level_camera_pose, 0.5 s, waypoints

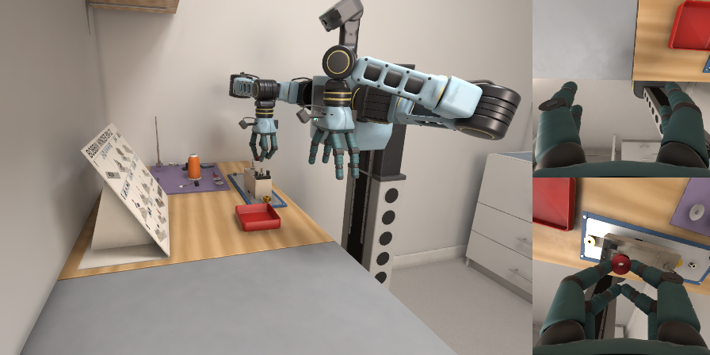R -6 257 1099, -1 100 0, -53 -1 85, 15, tips 18 -16 130, 19 16 130, -19 6 127, -19 -6 127. L 153 187 724, 0 100 0, -31 0 95, 112, tips 19 66 131, 19 -66 131, -19 -66 131, -19 66 131. Base. Camera 406, 1 29 96, 100 -2 0
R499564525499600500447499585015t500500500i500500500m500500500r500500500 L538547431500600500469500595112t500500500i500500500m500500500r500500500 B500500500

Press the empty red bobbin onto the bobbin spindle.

R501569524500600500447500585000t500511496i500484494m500494498r500506497
